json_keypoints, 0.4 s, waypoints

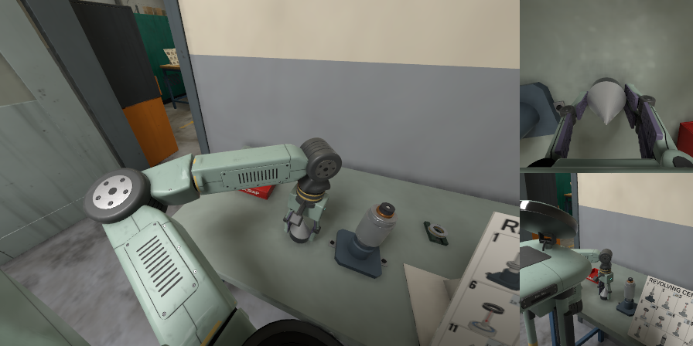R 550 51 37, -1 0 -100, 16 99 0, 58. Base. Camera 235 36 481, 71 33 -62, 42 -91 0
{"arm": {"points": [550.6, 51.4, 157.0, 543.7, 13.0, 37.1, 555.9, 89.7, 37.0]}, "base": [0.0, 0.0, 0.000]}

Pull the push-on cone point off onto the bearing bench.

{"arm": {"points": [550.3, 50.7, 146.5, 544.7, 18.2, 26.5, 554.9, 83.3, 26.5]}}
